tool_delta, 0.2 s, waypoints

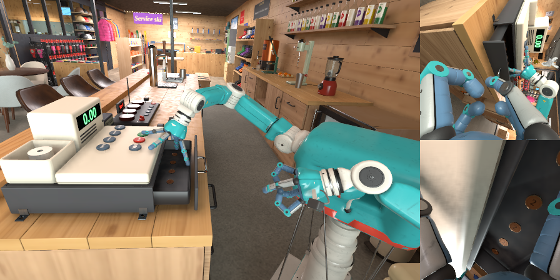R -153 371 701, -47 84 -26, 84 34 -42, 126, tips 0 -105 99, 104 0 101, 0 103 102, -104 0 100. L 160 332 450, -86 42 30, -52 -70 -49, 6, tips 0 0 123, 19 0 91, 0 -19 91, -19 0 91. Camera 432, 2 41 91, 100 -5 0

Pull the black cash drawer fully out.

R519505497490501487500t500500499i502500498m500504494r499500499 L496513525487494492501t500500501i500500500m500500500r500500500
